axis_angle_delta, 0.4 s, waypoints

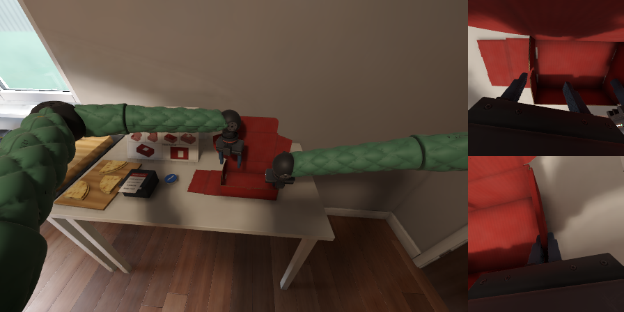R 701 -136 53, 43 -3 -90, -1 -100 3, 9. L 741 76 127, 0 0 -100, -22 -98 0, 72. Base. Head 5 38. Camera 149 7 640, 78 7 -62, 9 -100 0

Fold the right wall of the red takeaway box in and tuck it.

right position: 0.0 -0.1 -0.5; rotation: -0.95 0.30 -0.11 1.4; gripper: 0.6
left position: 0.2 -1.2 0.0; rotation: -0.38 0.09 0.92 2.7
base: 0.0 0.0 0.0
